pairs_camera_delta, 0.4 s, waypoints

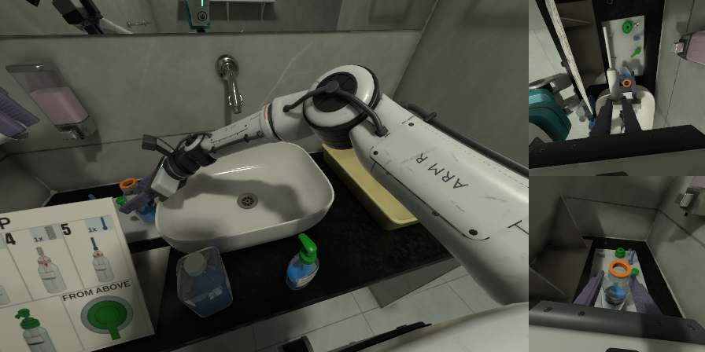R -358 62 478, -84 47 28, -13 -66 74, 59. L -383 -83 273, 30 65 70, -26 -65 72, 21. Base. Camera 460, 0 -74 -67

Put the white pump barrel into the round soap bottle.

R: position x=+2 y=-42 z=-37 rotation rx=+0.0 ry=+1.5 rz=+1.4 grip=-10 | L: position x=+0 y=+0 z=+0 grip=-21 | base forward=+0 left=+0 turn_left=+0.0
